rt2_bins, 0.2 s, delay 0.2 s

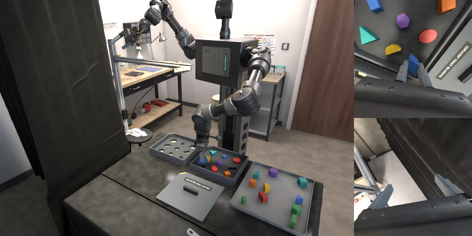R 528 -472 657, 60 -62 -50, 80 44 41, 110. L 448 189 77, 0 0 -100, 87 49 0, 25. Base. Camera 1201 874 815, -58 -69 -43, -75 66 -4

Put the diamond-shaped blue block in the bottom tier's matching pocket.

0 128 128 128 128 128 128 0 128 128 127 128 128 128 255 128 128 128
